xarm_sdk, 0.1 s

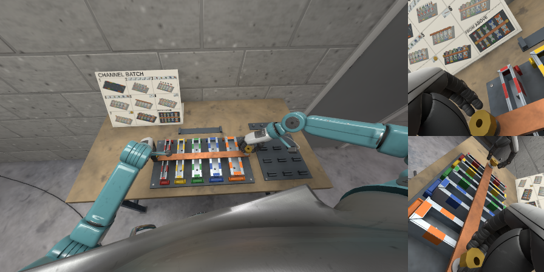R 350 -293 92, 0 0 -100, 37 93 0, 25, tips 16 26 124, 21 64 125, 4 68 125. L 445 125 83, 0 0 -100, -99 -14 0, 45, tips 15 -17 124, 21 -77 126, 4 -77 125. Base. Head -15 55. Camera 110 -19 639, 55 -15 -82, -26 -97 0
right.set_servo_cartesian([349.8, -292.5, 92.1, 179.9, 0.0, 158.2])
right.set_gripper_position(223)
right.move_thumb(15.8, 26.1, 124.0)
right.move_index(20.9, 64.4, 124.8)
right.move_middle(4.2, 68.2, 125.1)
left.set_servo_cartesian([444.8, 125.1, 83.0, -179.9, 0.3, -82.1])
left.set_gripper_position(401)
left.move_thumb(15.2, -16.6, 124.0)
left.move_index(21.0, -76.6, 125.8)
left.move_middle(4.1, -77.3, 125.4)
base.move(0.0, 0.0, 0.0)
head.move(-15.0, 55.0)

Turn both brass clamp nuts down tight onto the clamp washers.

right.set_servo_cartesian([350.0, -292.5, 86.8, 179.8, 0.1, 158.1])
right.set_gripper_position(90)
right.move_thumb(16.0, 44.1, 119.0)
right.move_index(20.3, 55.4, 122.3)
right.move_middle(4.2, 61.1, 123.0)
left.set_servo_cartesian([444.9, 125.2, 83.2, -179.9, 0.3, -82.1])
left.set_gripper_position(403)
left.move_thumb(15.3, -16.4, 124.0)
left.move_index(20.9, -76.8, 125.8)
left.move_middle(4.1, -77.1, 125.9)
base.move(-0.1, 0.1, 0.0)
